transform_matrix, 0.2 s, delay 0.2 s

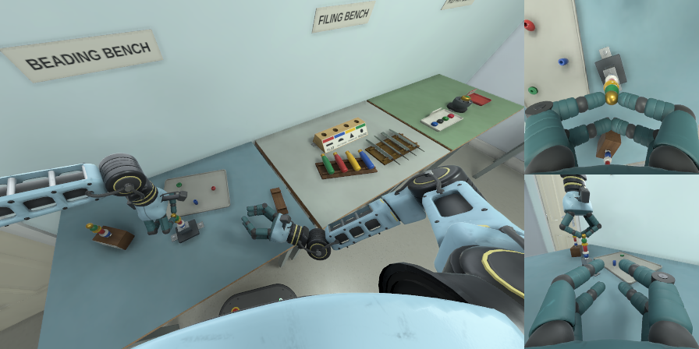R 360 -23 98, 56 83 0, 83 -56 -1, 18, tips 19 -17 132, 19 17 131, -19 17 131, -19 -17 131. L 396 214 117, 0 0 -100, -100 4 0, 11, tips 19 13 109, 19 -14 108, -19 -6 108, -19 6 108. Base. Camera 126 -16 620, 59 -13 -79, -21 -98 0
right matrix: 0.003 0.830 0.558 0.360 -0.007 -0.558 0.830 -0.023 1.000 -0.007 0.004 0.098; gripper: 0.018; thumb: 0.019 -0.017 0.132; index: 0.019 0.017 0.131; middle: -0.019 0.017 0.131; ring: -0.019 -0.017 0.131
left matrix: -0.043 -0.999 -0.003 0.396 -0.999 0.043 0.000 0.214 0.000 0.003 -1.000 0.117; gripper: 0.011; thumb: 0.019 0.013 0.109; index: 0.019 -0.014 0.108; middle: -0.019 -0.006 0.108; ring: -0.019 0.006 0.108
base: 0.000 0.000 0.000

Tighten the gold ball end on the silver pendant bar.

right matrix: 0.003 0.830 0.558 0.360 -0.007 -0.558 0.830 -0.024 1.000 -0.006 0.004 0.097; gripper: 0.019; thumb: 0.019 -0.018 0.132
left matrix: -0.788 -0.616 -0.004 0.410 -0.616 0.788 0.001 0.207 0.003 0.004 -1.000 0.117; gripper: 0.000; thumb: 0.019 0.012 0.107; index: 0.019 -0.010 0.106; middle: -0.019 -0.003 0.106; ring: -0.019 0.002 0.106
